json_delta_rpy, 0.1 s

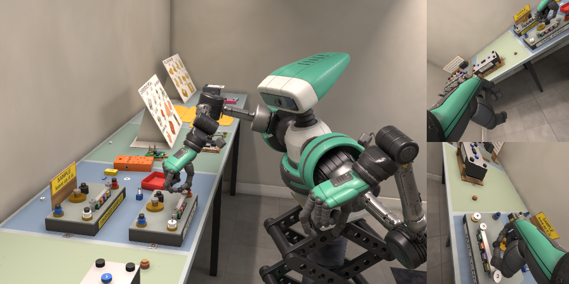R 537 102 103, -1 0 -100, 90 43 -1, 4, tips 18 33 106, 19 59 107, 6 45 63, -10 43 57, -22 42 52. L 291 550 225, 1 0 -100, -98 17 -1, 32, tips 15 -23 124, 24 -70 126, 6 -70 125, -10 -41 66, -21 -39 60. Base. Camera 673 1244 663, -19 -93 -33, -98 19 5

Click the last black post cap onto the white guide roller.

{"right": {"position": {"x": 5.8, "y": 21.6, "z": -3.0}, "grip": 0.01}}
